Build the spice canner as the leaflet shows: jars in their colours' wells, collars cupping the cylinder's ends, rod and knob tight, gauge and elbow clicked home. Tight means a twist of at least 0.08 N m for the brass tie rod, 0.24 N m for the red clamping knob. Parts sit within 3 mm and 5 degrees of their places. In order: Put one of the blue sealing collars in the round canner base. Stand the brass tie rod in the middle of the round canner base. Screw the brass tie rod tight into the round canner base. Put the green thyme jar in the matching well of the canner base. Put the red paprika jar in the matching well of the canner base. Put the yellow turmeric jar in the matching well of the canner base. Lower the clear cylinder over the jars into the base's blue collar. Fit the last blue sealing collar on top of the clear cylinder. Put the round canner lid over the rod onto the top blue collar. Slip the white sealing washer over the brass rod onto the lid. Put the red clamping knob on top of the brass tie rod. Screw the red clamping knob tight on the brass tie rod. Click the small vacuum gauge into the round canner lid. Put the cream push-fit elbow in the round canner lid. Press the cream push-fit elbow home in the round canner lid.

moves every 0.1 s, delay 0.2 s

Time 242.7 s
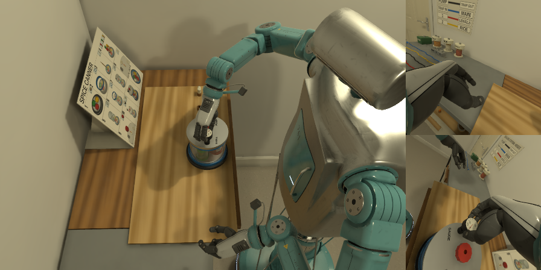C552 R507746446500600500447500415031t515524624i524569625m505570625e563707522 L507758360437558553564500577020t515477624i515429625m507457574e573722286

hold
R500500500
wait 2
R501500500500499500500
R502501501500497500500
R502504501
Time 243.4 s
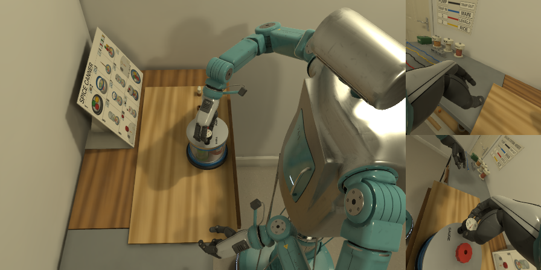C552 R507747446500600500447500415031t515524624i524569625m505570625e563707522 L507758360437558553564500577020t515477624i515429625m507457574e573722286

R501507501
R500508500
R500508500
R500505500
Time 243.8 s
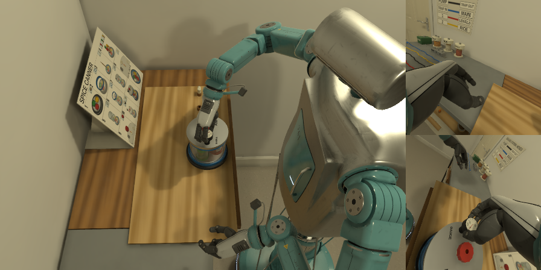C552 R508748446500600500449500414031t515524624i524569625m505570625e564708522 L507758360437558553564500577020t515477624i515429625m507457574e573722286

hold
hold
R500503500
R500506500
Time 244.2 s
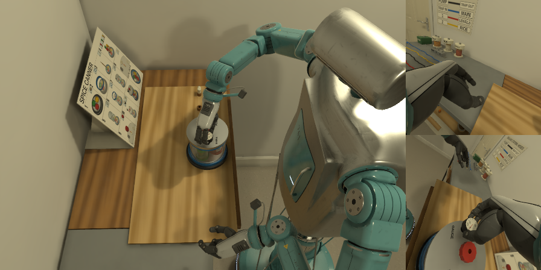C552 R508750446500600500449500414031t515524624i524569625m505570625e564708522 L507758360437558553564500577020t515477624i515429625m507457574e573722286

R500509500
R500512500
R500515501
R500517501
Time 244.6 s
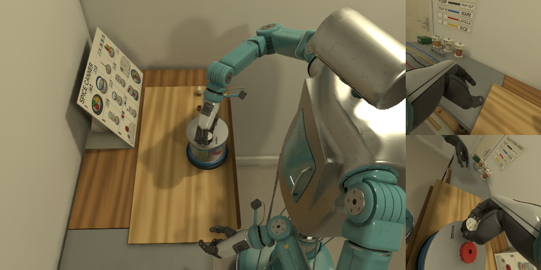C552 R508751446499600499449499414031t515523624i524568625m505569625e565708522 L507757360437557553564500577020t515477624i515429625m507457574e573722286

R501517501
hold
hold
R501513501
R500510501
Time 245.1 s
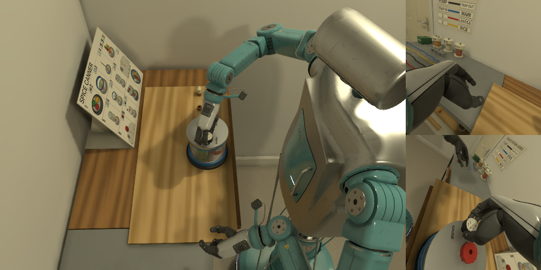C552 R507751446499600499449499414030t515523623i524568625m505569624e565709522 L507758360437557553564500577020t515477624i515429625m507457574e573722286

R500506501
R500503501
R500501500
R500499500
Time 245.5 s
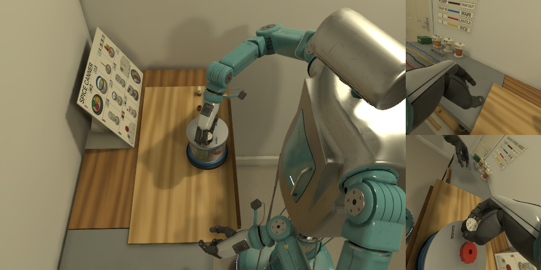C552 R507751446500600500449500414031t515523624i524568625m505569624e564708522 L507758360437557553564500577020t515477624i515429625m507457574e573723286

R500498500
R500498500
hold
R500498500
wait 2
Rt502522494i499489497m500489496
Rt500501500i500499500m500499500
Rt500499500i500501500m500501500
Rt500499500i500502500m500502500
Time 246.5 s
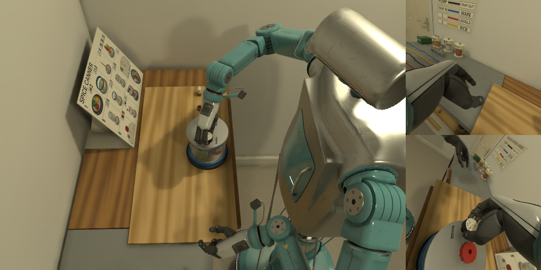C552 R507751446500600499449500414032t515522624i524569625m505570625e564708522 L507758360437558553564500577020t515477624i515429625m507457574e573722286

Rt500499500i500502500m500502500
Rt500498500i500502500m500502500
Rt500492500i500508500m500508500
Ri500509500m501509500
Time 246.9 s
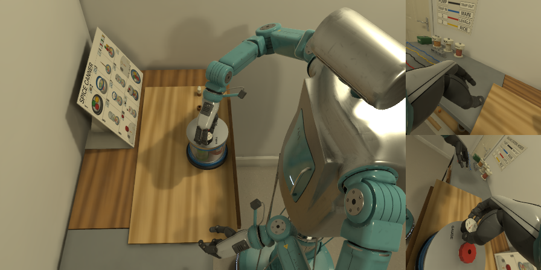C552 R508750446500600500449500414037t515519624i524571625m505572625e564708522 L507758360437558553564500577020t515477624i515429625m507457574e573722286

Rt500495500m501506500
hold
hold
hold
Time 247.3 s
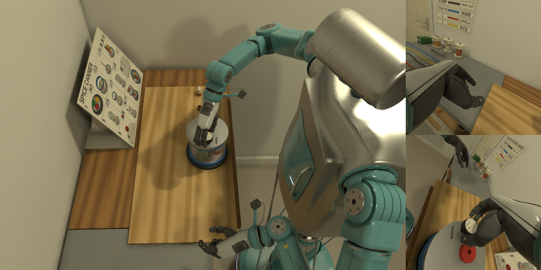C552 R508750446500600500449500414052t515513624i524580625m506580625e564708522 L507758360437558553564500577020t515477624i515429625m507457574e573722286

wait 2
R500493500
R500485500
R500482500
R501484500
R500489500
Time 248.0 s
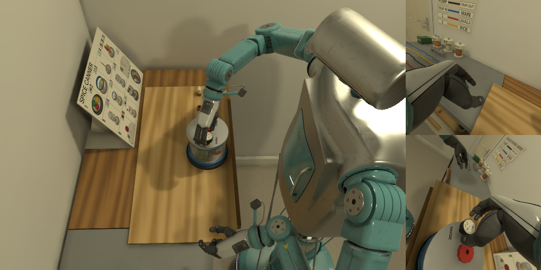C552 R507746446500600500449500414052t515513624i524580625m506580625e563707523 L507758360437558553564500577020t515477624i515429625m507457574e573722286

hold
hold
hold
Ri499502501
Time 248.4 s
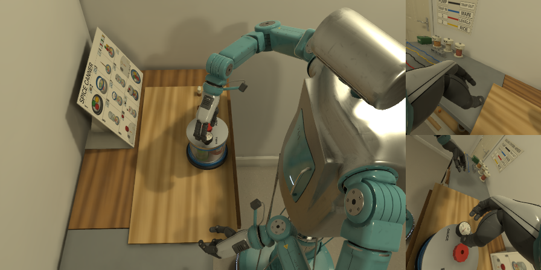C552 R508743446500600500449500414052t515513624i524580625m506580625e563706523 L507758360437558553564500577020t515477624i515429625m507457574e573722286

Rt500494501i498508501m500489495
Rt500485501i495516501m499474481
Rt500479500i494520499m500467462
Rt501481498i494517497m501476457
Ri496509497m501489469
Rm501497486
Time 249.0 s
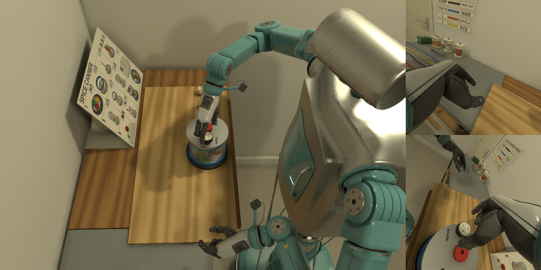C552 R508743446500600500449500414064t515496625i519599626m505549598e563706523 L507758360437558553564500577020t515477624i515429625m507457574e573722286

Rm500499495
Ri499501500
hold
hold
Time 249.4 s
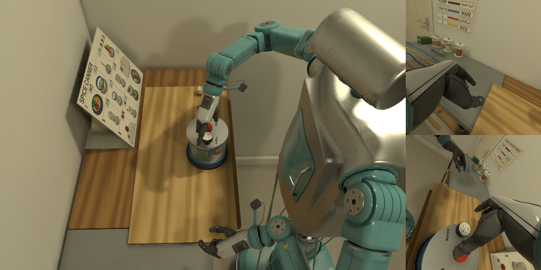C552 R508743446500600500449500414071t516488623i516606624m506544575e563706523 L507758360437558553564500577020t515477624i515429625m507457574e573722286

hold
R499497508500502500500t499511502i500495502
R498493518500505500500t499516502i500489502
R498488532500510500500t500516501i500489501
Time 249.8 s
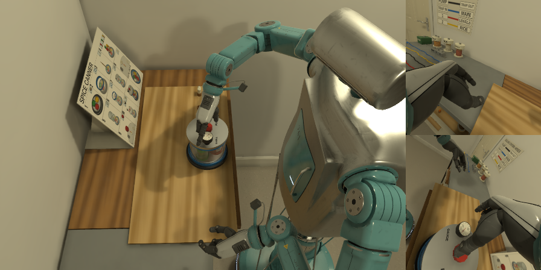C552 R508743446500600500449500414071t516488623i515606624m506544575e563706523 L507758360437558553564500577020t515477624i515429625m507457574e573722286

R497486544500514500500t500511500i500488500
R497492551500515500500t500509500i500489500
R498501553500516500500t500512500i500488500
R498511554500516500500t500513500i500488500
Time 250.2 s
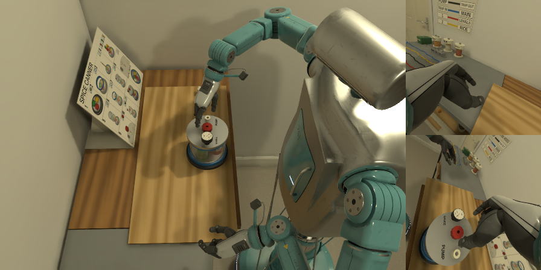C552 R506738464500600499434500425045t515507625i515589625m506544575e574693532 L507758360437557553564500577020t515477624i515429625m507457574e573722286

R499517554500516500500i500489500
R499520554500516500500t500503500i500496500m500500499
R499521554501516500500t501516497i501483497m500500497
R499521554501516500500t500501500i500497500m500500499
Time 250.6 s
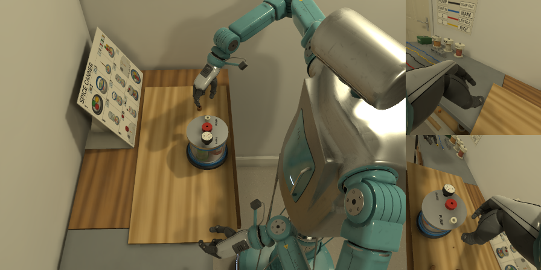C552 R506744487500600499418500442026t515519625i515576626m506544575e584675536 L507758360437557553564500577020t515477624i515429625m507457574e573722286

R500521553500517500500t501510498i501488498
R499523552500517500500t499494501i499505501m500500502
R496526550501516500500
R494531546501516500500m500500501
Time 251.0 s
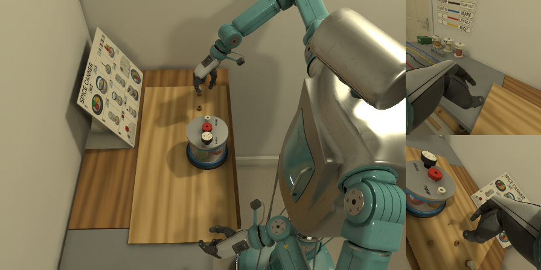C552 R506753509500600499407500464014t516526624i516567624m506544573e587668536 L507758360437557553564500577020t515477624i515429625m507457574e573722286

R492535543501516500500t500497500
R490537540501516500500
R489537536500515500500
R491529527500511500500
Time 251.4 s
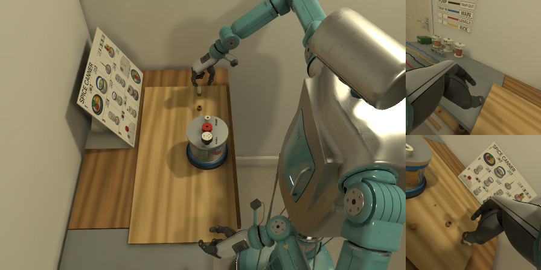C552 R503767528500600500401500486023t515520624i515573625m506544574e585678536 L507758360438558553564500577020t515477624i515429625m507457574e573722286

R494519517501507500500
R497509509501504500500
hold
R499500501
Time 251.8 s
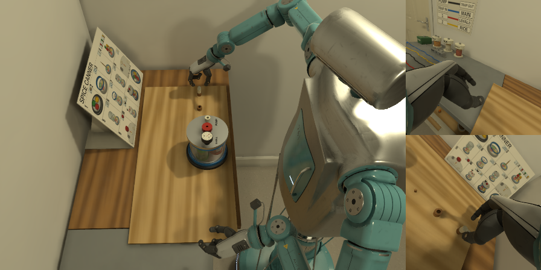C552 R500776536500600500400500498023t515520624i515573625m506544574e583687535 L507758360438558553564500577020t515477624i515429625m507457574e573722286

hold
hold
R500500500
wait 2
R500505500
R500510499
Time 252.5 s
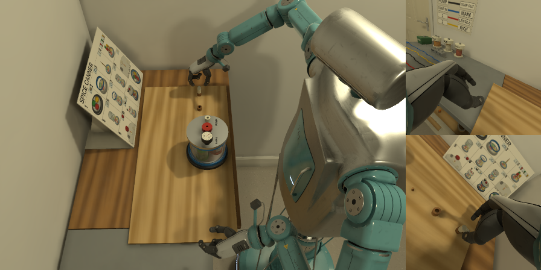C552 R500776536500600500400500499023t515520624i515573625m506544574e583688535 L507758360437558553564500577020t515477624i515429625m507457574e573722286

R500515499
R500516500
R500514500
R500510500
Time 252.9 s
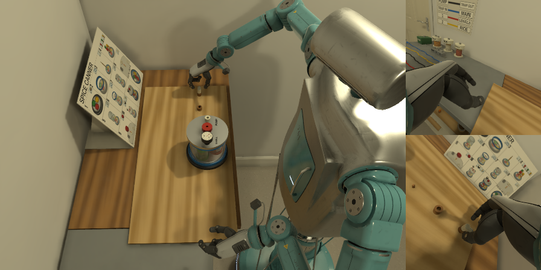C552 R500781536500600500400500499023t515520624i515573625m506544574e582692533 L507758360438558553564500577020t515477624i515429625m507457574e573722286

R500506500
hold
hold
Rt500503500i500498500
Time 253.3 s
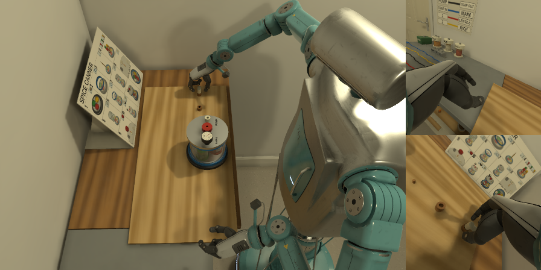C552 R500784536500600500400500499023t515520624i515573625m506544574e582694533 L507758360437558553564500577020t515477624i515429625m507457574e573722286

Rt500505500i500496500
Rt500505500i500496500
Rt500504500i500496500
Rt500504500i500495500
hold
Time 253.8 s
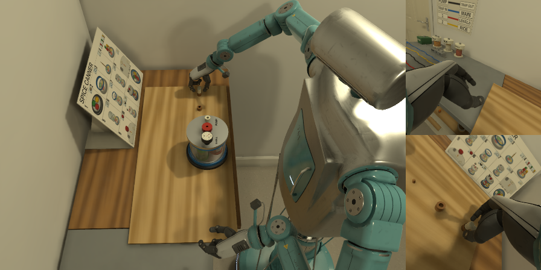C552 R500784536500600500400500499017t515525624i515570625m506543574e582694533 L507758360437558553564500577020t515477624i515429625m507457574e573722286

Rt500504500i500495500
Rt500504500i500495500
Ri500495500
Rt500504500i501495500
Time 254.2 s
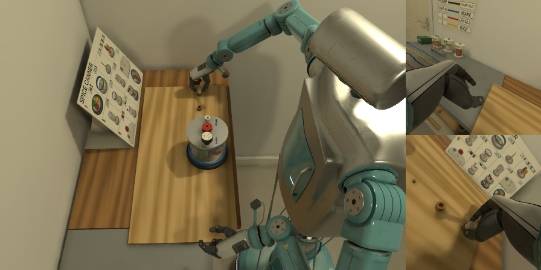C552 R500784536500600500400500499009t515529624i515564625m506543574e582694533 L507758360437558553564500577020t515477624i515429625m507457574e573722286

Rt500504500i501495500
Rt500504500i501495500
Rt500502499i500496499
Rt500508497i501491496m500500497
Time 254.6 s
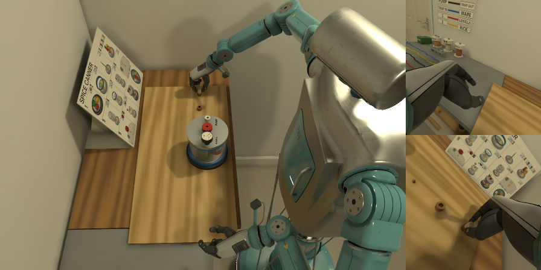C552 R500784536500600500400500499005t515532625i516560626m506543574e582694533 L507758360437558553564500577020t515477624i515429625m507457574e573722286

Rt501514495i502486494
Rt501515495i502485494m500500497
Rm500500497
Rm500500497
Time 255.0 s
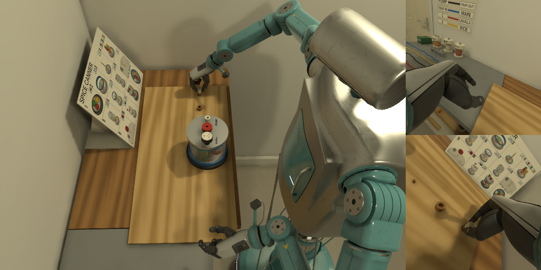C552 R500784536500600500400500499003t515533624i516559625m506544572e582694533 L507758360437558553564500577020t515477624i515429625m507457574e573722286

Rm500500497
Rm500500497
hold
Rm500500497
R500496500
R500491500m500500497
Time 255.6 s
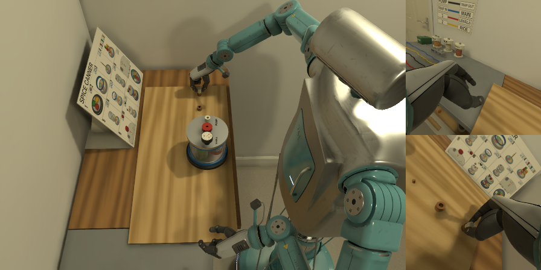C552 R500784536500600500400500499003t515533624i516559625m506544567e582694533 L507758360437558553564500577020t515477624i515429625m507457574e573722286

R502483496
R504477487
R507472478500501500500t502514495m500501498
R510468469
